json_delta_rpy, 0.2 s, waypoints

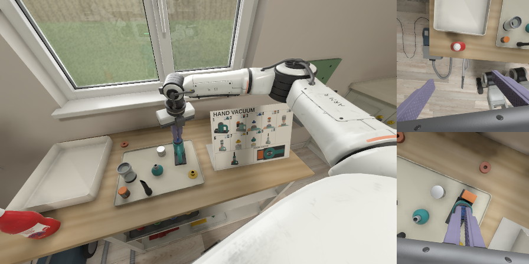R 554 -155 791, 21 0 -98, 1 -100 0, 9. L 397 340 1010, 0 0 -100, 0 -100 0, 128. Base. Head -28 43. Camera 143 -39 1210, 64 -35 -68, -48 -88 0

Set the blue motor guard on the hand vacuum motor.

{"right": {"position": {"x": 0.0, "y": -0.1, "z": -1.8}, "grip": 0.15}}
